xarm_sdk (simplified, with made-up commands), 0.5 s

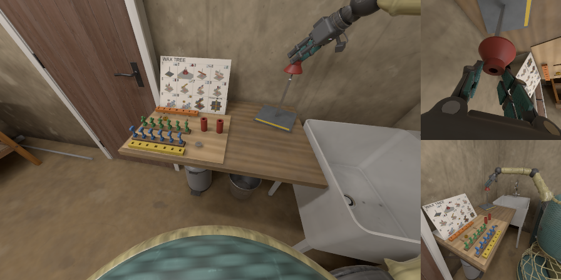R 799 -420 323, 59 27 -76, -42 91 1, 41. Base. Camera 133 -6 477, 72 -4 -69, -6 -100 0
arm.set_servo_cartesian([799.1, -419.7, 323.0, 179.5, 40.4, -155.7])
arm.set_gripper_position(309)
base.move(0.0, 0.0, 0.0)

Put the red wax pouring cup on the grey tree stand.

arm.set_servo_cartesian([802.8, -424.5, 319.9, 180.1, 40.3, -157.6])
arm.set_gripper_position(235)
